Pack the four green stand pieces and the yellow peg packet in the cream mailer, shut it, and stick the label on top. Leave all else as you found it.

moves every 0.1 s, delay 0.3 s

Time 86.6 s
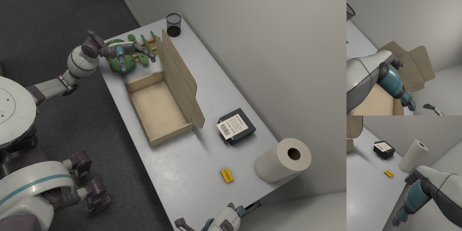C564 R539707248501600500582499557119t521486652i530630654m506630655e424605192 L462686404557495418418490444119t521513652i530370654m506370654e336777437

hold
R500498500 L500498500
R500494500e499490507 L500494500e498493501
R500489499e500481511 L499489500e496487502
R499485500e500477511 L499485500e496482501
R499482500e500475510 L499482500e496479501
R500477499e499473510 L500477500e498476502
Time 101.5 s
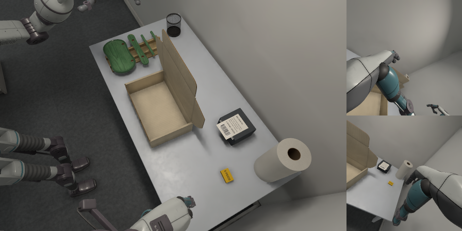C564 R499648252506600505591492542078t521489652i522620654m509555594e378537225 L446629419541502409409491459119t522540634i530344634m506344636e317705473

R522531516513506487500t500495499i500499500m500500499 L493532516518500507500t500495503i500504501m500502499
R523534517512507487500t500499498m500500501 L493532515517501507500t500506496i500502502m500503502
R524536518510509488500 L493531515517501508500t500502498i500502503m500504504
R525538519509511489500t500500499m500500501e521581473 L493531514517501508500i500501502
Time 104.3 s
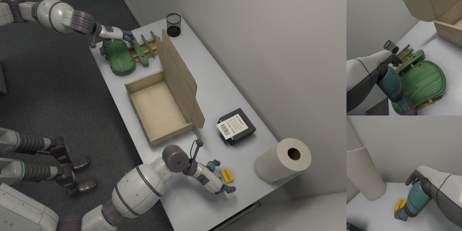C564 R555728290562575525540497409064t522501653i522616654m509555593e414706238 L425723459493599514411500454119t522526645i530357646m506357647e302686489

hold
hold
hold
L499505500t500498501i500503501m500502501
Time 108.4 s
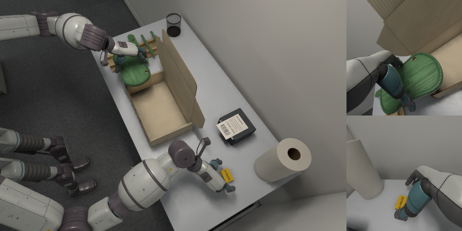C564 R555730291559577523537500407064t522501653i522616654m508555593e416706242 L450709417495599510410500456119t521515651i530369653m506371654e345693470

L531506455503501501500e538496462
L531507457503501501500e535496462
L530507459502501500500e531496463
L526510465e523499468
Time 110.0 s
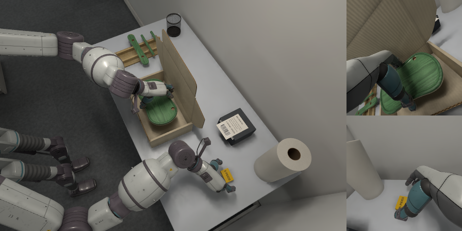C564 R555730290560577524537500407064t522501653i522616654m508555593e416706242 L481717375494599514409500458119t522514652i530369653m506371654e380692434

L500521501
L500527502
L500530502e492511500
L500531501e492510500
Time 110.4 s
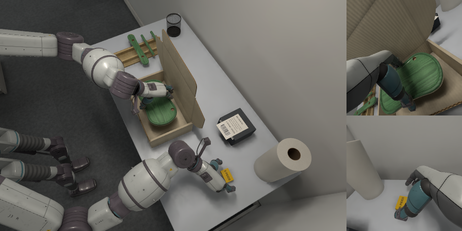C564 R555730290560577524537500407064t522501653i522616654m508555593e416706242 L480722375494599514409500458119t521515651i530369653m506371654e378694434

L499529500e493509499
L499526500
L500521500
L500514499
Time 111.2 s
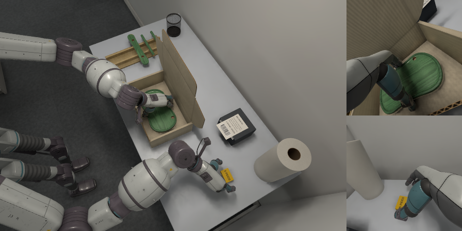C564 R555730290560577524537500407064t522501653i522616654m508555593e416706242 L480743375494599514409500458119t521515651i530369653m506371654e373702432

hold
Lt500477505i500515504m501508501
L500500500t500493502i500505501m500503500
Lt501500500i500499500m500499500
L500499500t501500500
L500496500t500500501i500499499m500499500
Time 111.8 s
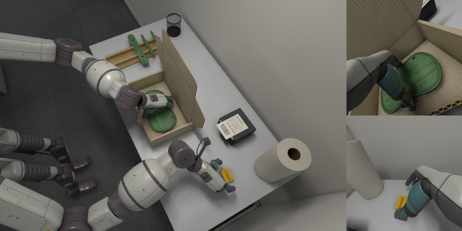C564 R555730290560577524537500407064t522501653i522616654m508555593e416706242 L480743376494599514409501458119t521515651i530369653m506371654e373702432

L500492500t499500500i500500499m500499499
L500481500t499502499i500497498m500497498
L500471500t500506497i500493496m500494496e507488504
L499463501t500508496i500492496m500493496e509485506
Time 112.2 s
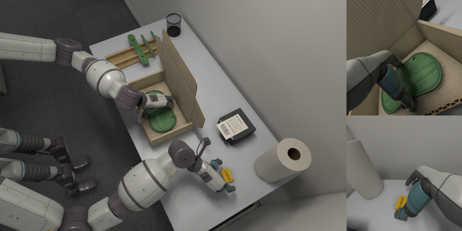C564 R555730290560577524537500407064t522501653i522616654m509555593e416706242 L480743375494599514409500458119t522517651i530368652m506369654e373702432

L497461503t500506497i500495497m500495498e508485506
L492463506t500501499i500499500m500498500e505487509
L489466509t500498500i500502501
L489477509
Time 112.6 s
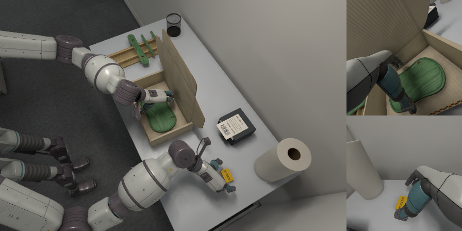C564 R555730290560577524537500407064t522501653i522616654m508555593e416706242 L480731376494599514409501458119t521521648i530362649m506364651e376697434

L492485507
L496493504
L499498501
hold
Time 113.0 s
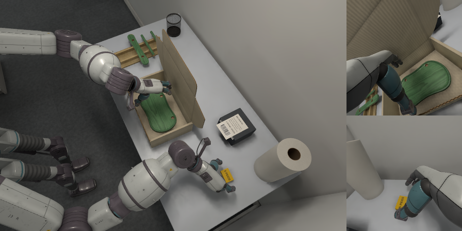C564 R555730291560577524537500407064t522501653i522616654m508555593e416706242 L476716379494599514409501458119t521522647i530362649m506362650e376693439

hold
L495498507500500501500t500499501i500502501m500503501
L488495516501500501500t500495503i500505503m500506503
L479493529502499501500t500492505i500508505m500509504e483498525
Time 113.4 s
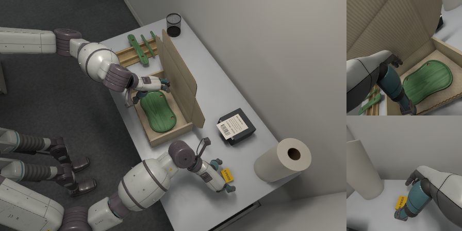C564 R555730290559577524537500407064t522501653i522616654m508555593e416706242 L475715380494599514409500458119t521522647i530362649m506362650e376693440

L472492539502499501500t500490505i500510505m500511503e477497533
L471493544502499500500t500489503i500511503m500511501e471497536
L472496546503499500500t500488502i500511501m500511500e468498536
L474499548503499499500t500488501i500509500m500511500e466497535
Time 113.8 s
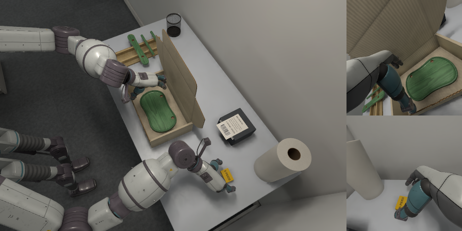C564 R555730290559577524537500407064t522501653i522616654m508555593e416706242 L468713389493598516409500458119t521516651i530368652m506369654e369692449

L477503549503499499500t500490501i500509500m500511501e463497534
L482504551504499498500i500509500m500511500e463495531
L486506552504498498500i500511500m500511500e463494528
L489510552503499498500t500499498i500511500m500511500e464495525
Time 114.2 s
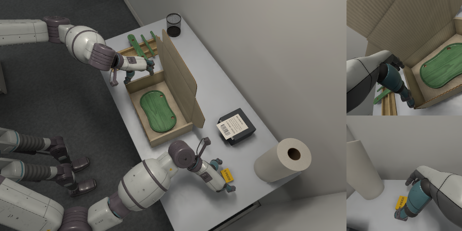C564 R555730290559577524537500407064t522501653i522616654m508555593e416706242 L456712410494598520410504457100t521503653i530382655m506383654e353691465

L493511552503499498500t500495499i500511500m500505500e465494523
L496513552504499498500t500492499i500505500m500505500e468494520
L498514552504499498500t500490500i500504500e470494518
L499515552503499498500t500495500i500501500m500501500e471495516
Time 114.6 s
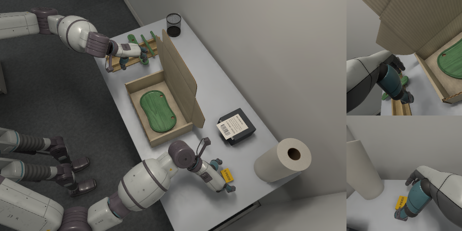C564 R555730290559577524537500407064t522501653i522616654m508555593e416706242 L451715432497597525411509456081t521497654i529395655m506397655e337689477

L499514551503499497500t500495500i500506499m500503499e473494513
L498513547503499498500t500500499i500501500m500501500e476494511
L497512541503499498500t500497500e480495509
L498509529t500494500i500502500m500502500
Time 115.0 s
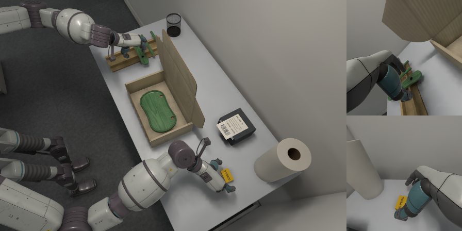C564 R555730290559577524537500407064t522501653i522616654m509555593e416706242 L450720453499596530412513455068t521488653i529400655m506400655e328687482

L499505517501500499500t501485499i500508499m500505499
L499502508t500499500i500499500m500499500
Lt500503500m500498500
L500500500
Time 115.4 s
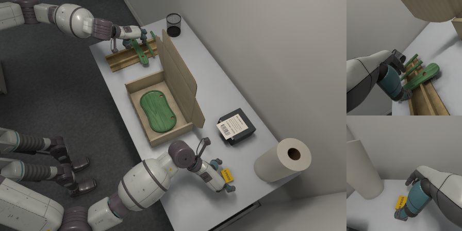C564 R555730291559577524537500407064t522501653i522616654m508555593e416706242 L449725470501594533413517454063t521485653i529402654m506401655e319685486

hold
L500500500
hold
hold
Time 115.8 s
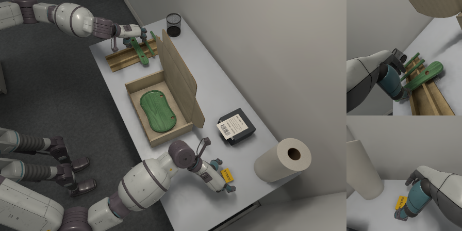C564 R555730290560577524537500407064t522501653i522616654m508555593e416706242 L449725473501594533413517455062t521483653i529401654m506401654e318684487

L500505500t500496500i500503500m500503500
L500511500t500494500i500505500m500505500
L500518499
L500522499t500496500i500505500m500505500
L500521500t500497500i500505500m500504500
L500516501t500497500i500505500m500504500
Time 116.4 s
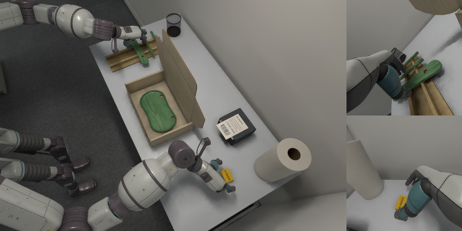C564 R555730290560577524537500407064t522501653i522616654m508555593e416706242 L449730472501594533413517455053t522478653i529405655m506405654e318686486

L500509500t500497500i500505500m500504500
L500504500t500496500i500505500m500504500
Lt500496500i500505500m500504500
Lt500496500i501505500m500504500
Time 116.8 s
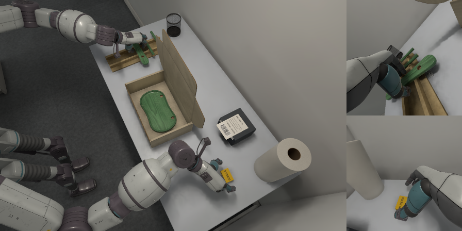C564 R555730291560577524537500407064t522501653i522616654m509555593e416706242 L449737472501594533413517455044t522475653i529411655m506410654e317689484

Lt500496500i501505500m500504500
Lt500496500i500505500m500504500
Lt499496500i500505500m500504500
Lt500501500i500499500m500504500
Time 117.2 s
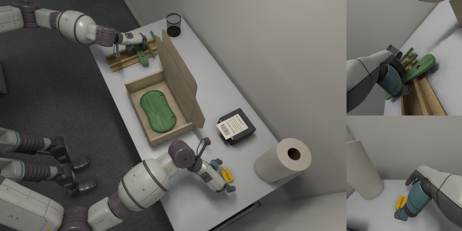C564 R555730290560577524537500407064t522501653i522616654m508555593e416706242 L449737472501594533413517455035t522471653i530417655m506415654e317689484

Lt500491498i500505498m500502499
Lt502481495i499511496m500504498
Lt502473492i499517495m500506497
L500496500499500499500
L500491499t502475493m500507497e499494503
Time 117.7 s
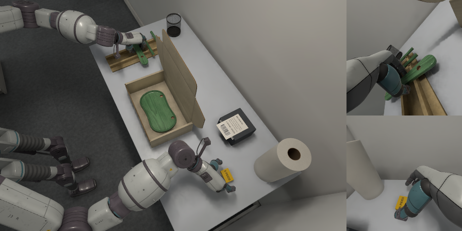C564 R555730290560577524537500407064t522501653i522616654m509555593e416706242 L449737472501594533413517455032t522470653i530419655m506418654e317689484

L501481494497500497500e500492504
L503472486496499496500e502494503
L505470473496500497500e510499499
L508469461497500497500e518501494
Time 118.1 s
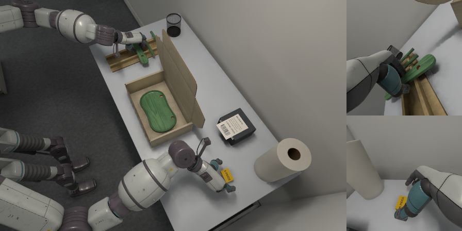C564 R555730291560577524537500407064t522501653i522616654m508555593e416706242 L449735472502595533413518454029t521468653i529420654m506418654e317688485

L510472455499500498500e525503490
L511475452e531505487
L511480451501501499500e534507484
L512480451e536505482
